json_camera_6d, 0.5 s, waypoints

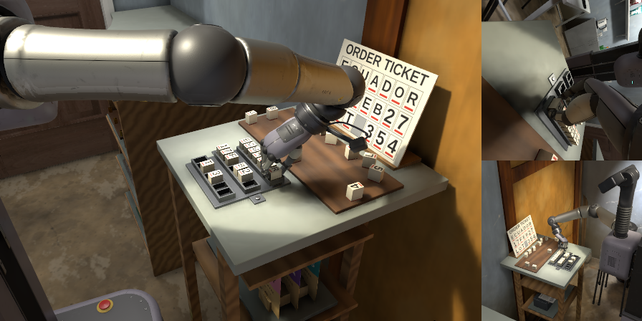R 65 21 743, -11 61 78, -91 25 -33, 10, tips 12 24 105, 12 56 105, 5 37 56, -8 36 49. Base. Camera 1261, -2 -83 -55
{"arm": {"position": [0.065, 0.021, 0.743], "rotation": [0.400, 0.749, -0.528, -0.910, 0.254, -0.329], "gripper": 0.010, "thumb": [0.012, 0.024, 0.105], "index": [0.012, 0.056, 0.105], "middle": [0.005, 0.037, 0.056], "ring": [-0.008, 0.036, 0.049]}, "base": [0.000, 0.000, 0.000]}

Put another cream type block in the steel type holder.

{"arm": {"position": [0.065, 0.022, 0.743], "rotation": [0.399, 0.748, -0.530, -0.910, 0.252, -0.329], "gripper": 0.015, "thumb": [0.012, 0.021, 0.105], "index": [0.012, 0.060, 0.105], "middle": [0.005, 0.037, 0.056], "ring": [-0.008, 0.036, 0.049]}, "base": [0.000, 0.000, 0.000]}
